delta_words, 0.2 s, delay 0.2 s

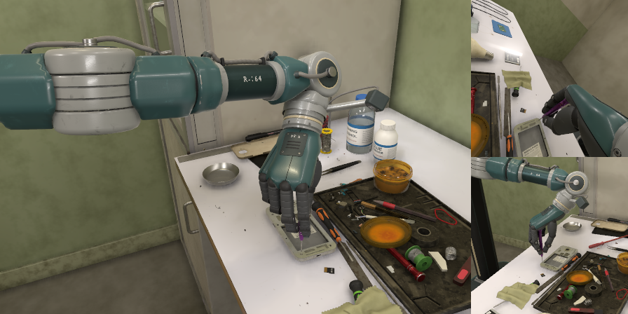R 68 383 467, 0 99 -13, -43 -12 -89, 0, tips 15 40 124, 25 56 126, 6 51 125, -10 41 61, -21 40 55. Camera 447, -4 49 87, 100 8 0

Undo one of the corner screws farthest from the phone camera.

R right 1 down 4 away 1 tipaway 0t500503499i499497499m500500500r500500500l501500500
